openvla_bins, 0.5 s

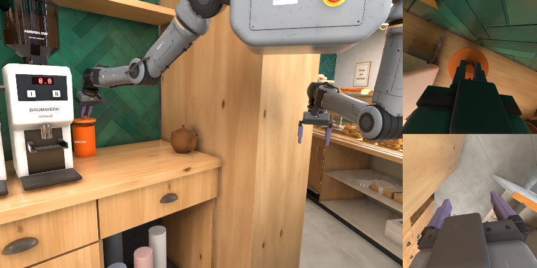R 468 31 1053, -2 98 18, 96 7 -29, 94. L -571 -93 1223, -42 79 45, 59 -14 79, 22. Base. Camera 346, 2 -98 -18

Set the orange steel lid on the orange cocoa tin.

128 128 128 128 128 128 255 125 136 130 128 128 128 0 128 128 128
